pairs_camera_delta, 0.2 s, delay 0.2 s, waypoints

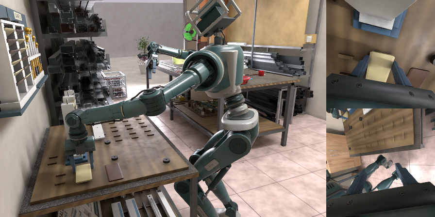R -73 -223 1550, 0 94 -35, -35 33 88, 74. L -322 237 959, 3 96 29, 94 -12 31, 57. Base. Camera 532, -3 -95 -30

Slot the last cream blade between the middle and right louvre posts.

R: position x=+1 y=+1 z=+1 rotation rx=-0.1 ry=-0.2 rz=-0.1 | L: position x=-2 y=-28 z=-9 rotation rx=+0.3 ry=+0.4 rz=+0.0 grip=-12 | base forward=+0 left=+0 turn_left=+0.0
